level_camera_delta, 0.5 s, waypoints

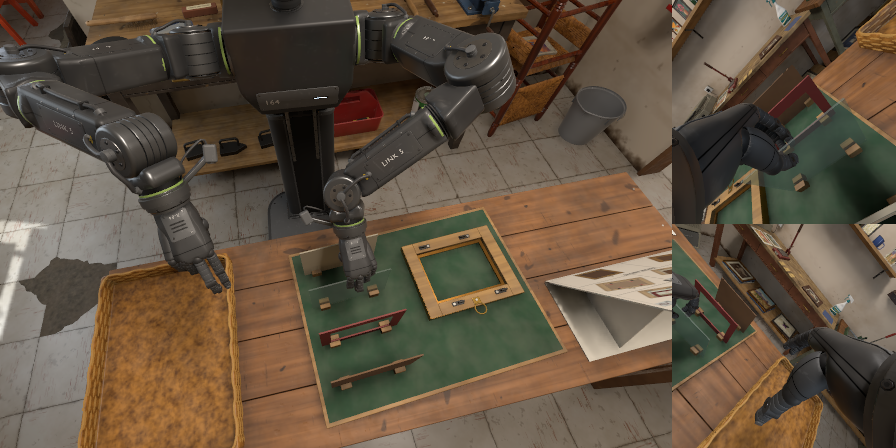R -200 496 216, 0 100 1, 43 1 -90, 81, tips 13 -11 103, 20 89 104, 5 90 105, -9 34 56, -18 33 50. L 28 670 245, 2 100 -8, -27 8 96, 11, tips 13 -26 104, 20 -49 106, 5 -50 105, -8 -33 56, -18 -33 50. Base. Camera 808, 0 87 49, 100 1 0

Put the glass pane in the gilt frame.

R500500500t500500500m500500500r500500500l501500500 L500502500500500500490t500493500i500503499m500508500r500500500l500500500 B500500500
